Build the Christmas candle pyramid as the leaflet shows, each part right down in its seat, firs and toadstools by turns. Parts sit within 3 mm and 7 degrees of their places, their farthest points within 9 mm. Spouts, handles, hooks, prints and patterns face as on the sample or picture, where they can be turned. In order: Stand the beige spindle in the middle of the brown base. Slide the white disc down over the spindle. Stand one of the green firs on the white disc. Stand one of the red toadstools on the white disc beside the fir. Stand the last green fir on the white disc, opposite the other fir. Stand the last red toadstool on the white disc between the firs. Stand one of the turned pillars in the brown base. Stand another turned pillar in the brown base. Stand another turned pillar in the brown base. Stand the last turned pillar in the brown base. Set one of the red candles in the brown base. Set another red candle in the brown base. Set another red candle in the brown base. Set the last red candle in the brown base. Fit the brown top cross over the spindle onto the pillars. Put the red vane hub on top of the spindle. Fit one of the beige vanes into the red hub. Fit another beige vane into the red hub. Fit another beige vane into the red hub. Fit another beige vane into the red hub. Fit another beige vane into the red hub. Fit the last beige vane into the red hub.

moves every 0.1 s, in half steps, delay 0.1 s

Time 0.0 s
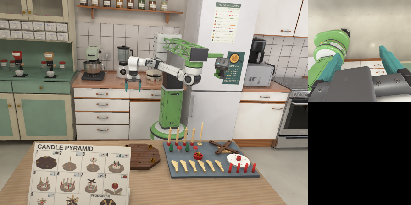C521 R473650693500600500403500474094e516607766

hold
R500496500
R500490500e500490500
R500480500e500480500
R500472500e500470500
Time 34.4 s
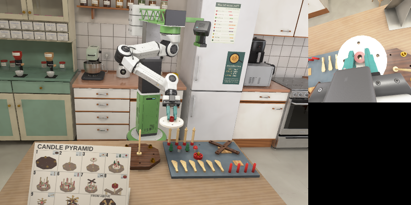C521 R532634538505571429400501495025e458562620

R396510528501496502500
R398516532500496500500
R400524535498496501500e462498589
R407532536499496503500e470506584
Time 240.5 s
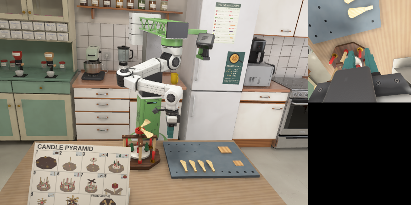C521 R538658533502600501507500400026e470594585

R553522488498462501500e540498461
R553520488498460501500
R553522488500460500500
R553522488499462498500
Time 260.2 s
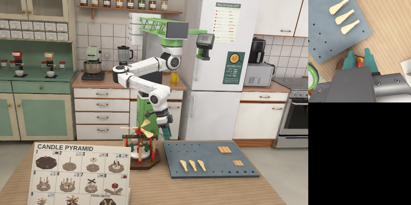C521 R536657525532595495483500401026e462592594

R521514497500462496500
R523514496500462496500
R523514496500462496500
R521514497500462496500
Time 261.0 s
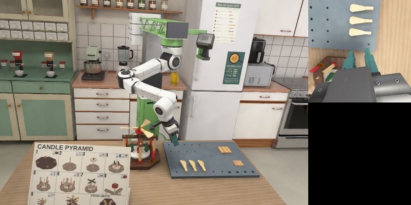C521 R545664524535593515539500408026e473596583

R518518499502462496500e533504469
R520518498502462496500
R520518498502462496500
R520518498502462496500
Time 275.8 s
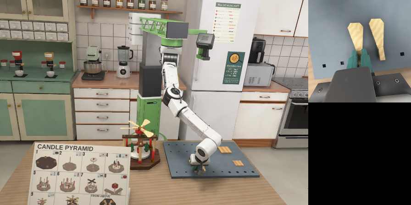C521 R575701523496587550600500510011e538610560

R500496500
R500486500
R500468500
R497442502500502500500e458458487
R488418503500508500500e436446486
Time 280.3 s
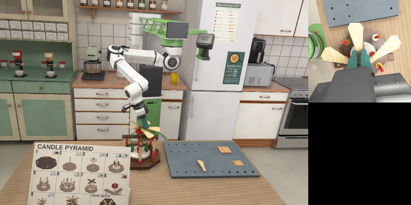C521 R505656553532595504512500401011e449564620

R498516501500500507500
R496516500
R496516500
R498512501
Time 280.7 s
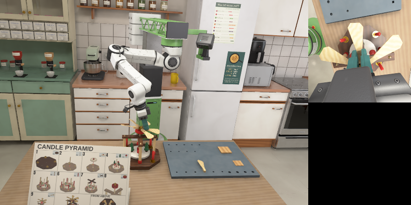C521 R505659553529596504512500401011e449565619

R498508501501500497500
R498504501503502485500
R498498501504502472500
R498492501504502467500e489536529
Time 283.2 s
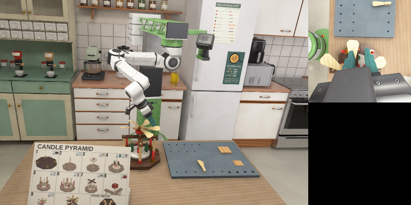C521 R518649546548585519536501407026e454573605

R565538469498464501500
R565538469500462500500e556528414
R565536469500462500500e561524418
R568536470498464501500e568528421
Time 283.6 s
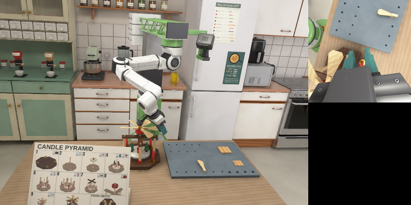C521 R532657539541586531560500420026e466580587

R567536472498464501500e568528430
R567534475498464501500
R568534477498464501500
R570534478498464501500
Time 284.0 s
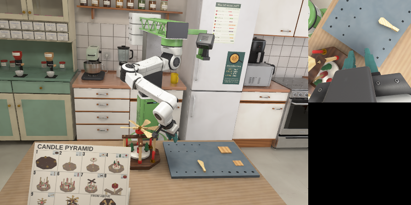C521 R544664534532586540577500437026e477585576

R569536479498462501500e589522446
R570534480500462500500
R571534482500464500500
R572534484498464501500
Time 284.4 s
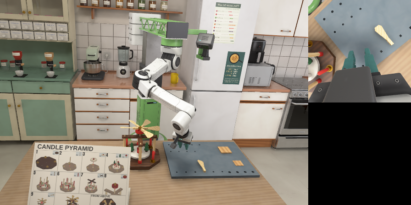C521 R561672528518586548593500464026e502592562

R571534487498464501500
R572534488497464499500e604522476
R573534490497464499500e608518483
R569536492498466501500e612522490
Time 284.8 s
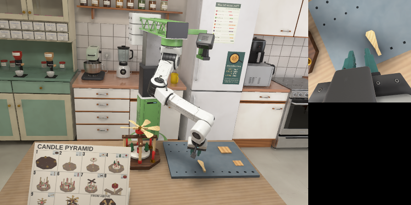C521 R576680525505586550600500490026e525597556

R557548495500472500500e603532502
R539556496500480500500e585536511
R520548498e555530512
R508534498497496499500e528520509
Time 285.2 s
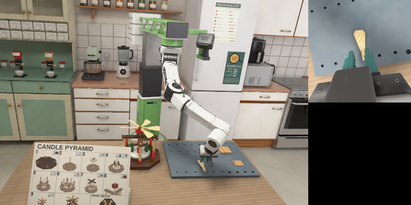C521 R587689524496586551600500508026e541603557

R502516499
hold
hold
hold
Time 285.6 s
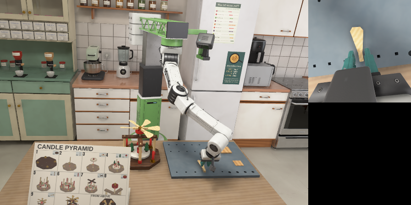C521 R588694524495587549600500510026e545606558

hold
R500506500
R498514501
R498524501
R500528500
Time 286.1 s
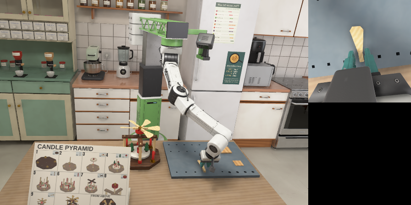C521 R587696524495587549600500510026e546607559

R502524499
R500518500
hold
hold
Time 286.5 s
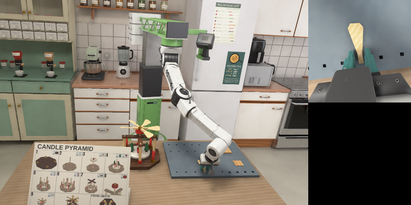C521 R588701524495587550600500510026e550610561

hold
R500500500500500500474
hold
hold
hold
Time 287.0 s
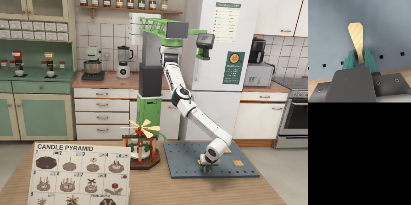C521 R588701524495587550600500510018e551610561

hold
hold
R500492500
R500478500
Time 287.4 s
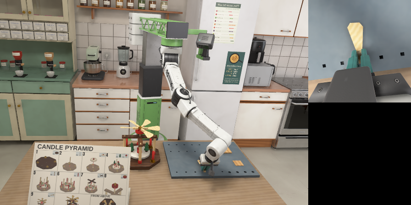C521 R588701524495587550600500510011e550610561

R497454499500502500500
R494428497500506500500e447452477
R488412491500514500500e439442475
R478408483502524499500e434446483
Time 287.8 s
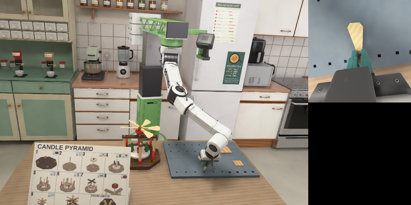C521 R587692524496587549600500508011e543605558

R469422479502532499500e434458490
R466444473502538499500
R466464473502540499500
R465470472500540500500
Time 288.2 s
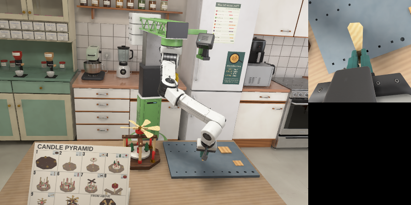C521 R581675518509587549598500482011e526594556

R465474472500538500500
R464474470500538500500e456484505
R464476470500540500500e456480505
R463474473500540500500
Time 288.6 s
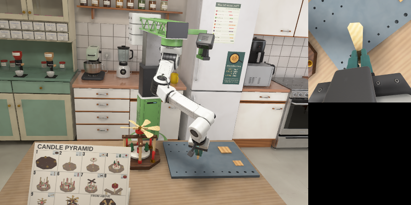C521 R573669512523587544589500454011e516591557

R464474475500538500500
R465474472499538498500
R465476472499538498500
R464476475500540500500e453482516
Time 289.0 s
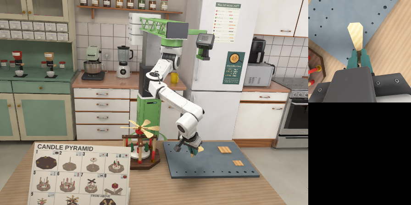C521 R566664507534587537575499433011e508589559

R464476475500540500500e459480513
R463476476500538500500e456482519
R463476476499538498500e458484515
R463476476499538498500
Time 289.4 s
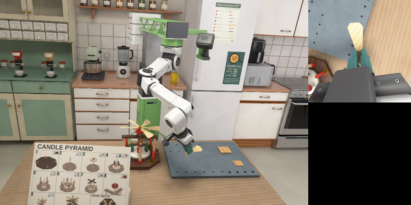C521 R557659501544587524549499413011e497584563

R463476476500540500500
R464476477500540500500
R463476480500538500500
R463476480500538500500e465476520
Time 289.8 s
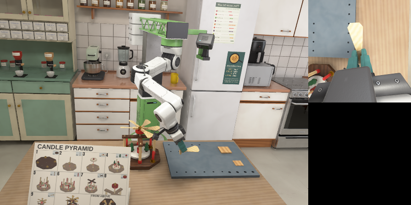C521 R551654496549587512525499403011e490582566

R462478478500540500500e465470523
R461478481499540498500e465470523
R459478482499538498500e467474524
R460478484500538500500
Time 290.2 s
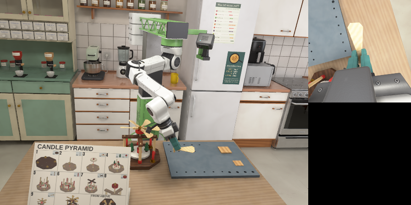C521 R541649491550586495492498400011e481575572

R463478484500538500500
R461478485498538501500
R458478487498540501500
R460478491500540500500e482458520
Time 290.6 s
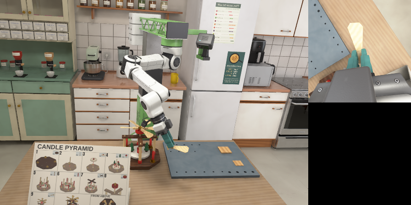C521 R533644488547586480464498407011e475568577

R461480493500540500500e486452520
R461480493500538500500e491452517
R460480495500538500500
R461480497500540500500
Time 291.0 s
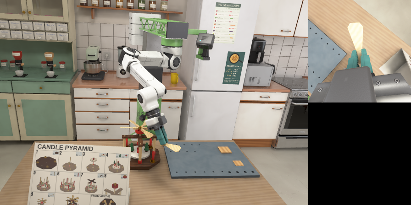C521 R524640486539586468439498421011e473558581

R461480500498540501500
R460482503498538501500e495458519
R459484505500538500500e485480525
R461484509499540498500e475500528
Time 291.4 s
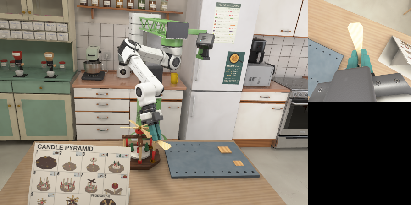C521 R517637486529586458421497439011e473551584

R461484513500540500500e470510532
R462484518500540500500e473506530
R461486520500540500500
R462488527500540500500
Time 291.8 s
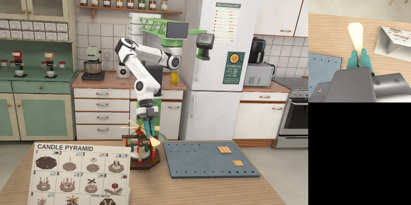C521 R507633489514586451405497468011e466550592

R464488533500540500500
R464490542500540500500
R466492552500540500500
R466496561500538500500
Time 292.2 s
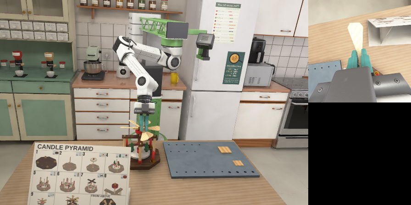C521 R500631496501586449400497493011e463549597

R470500575500538500500e466518550
R474504594500538500500
R478508605500534500500
R486512610500528500500
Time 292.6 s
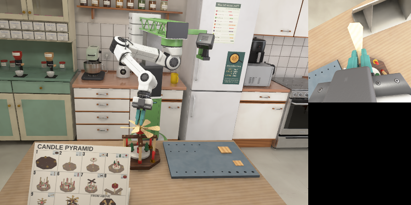C521 R494631512487586450402497521011e456551608

R493522611500522500500e473514564
R498534608500516500500e475520561
R500552591503512501500e480538542
R500568563503508501500e482560524
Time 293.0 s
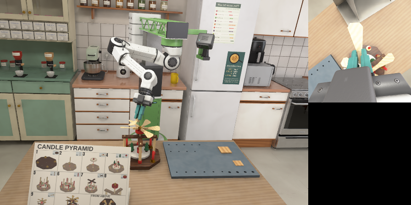C521 R492636538478585453408497539011e449557624

R500568535e489560509
R500552516500502500500e494548501
R500530504e498528497
hold
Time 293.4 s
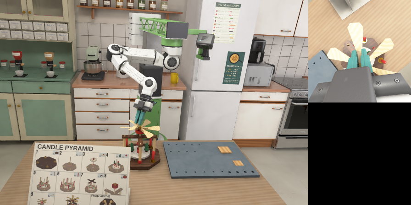C521 R492649545476586454409497542011e447568625

R500502500
hold
hold
R500508500502502499500
R500518500503504498500
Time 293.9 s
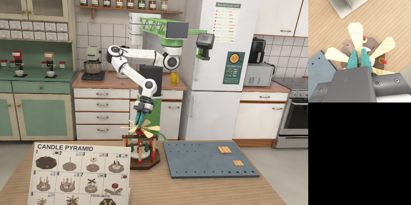C521 R492650545476586454409497541011e447568625

R500522500
R501518502
R501510502
hold
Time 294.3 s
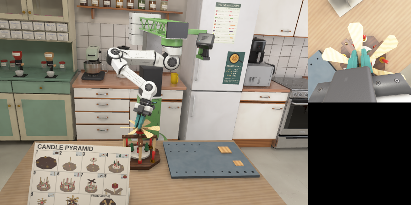C521 R492654545476587456410497543011e447571624

R500500500
hold
R500502500501500497500
R497506499509502492500
R496510498521502488500
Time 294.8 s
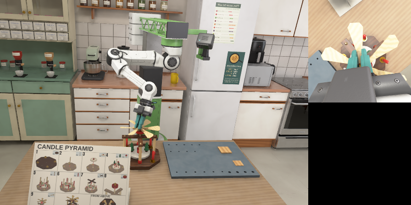C521 R492654545477587457410498543011e447571624

R497512495526500485500e510454473
R498512497526500485500e512462472
R498512501516500491500e507486484
R501516502e502504492
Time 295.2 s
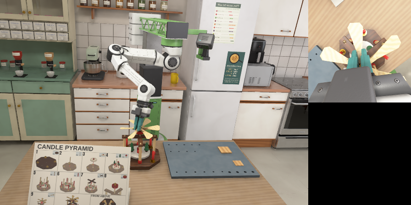C521 R491657544486595473410499544011e449564619

R502518503
R502518503
hold
R500508504498500501500
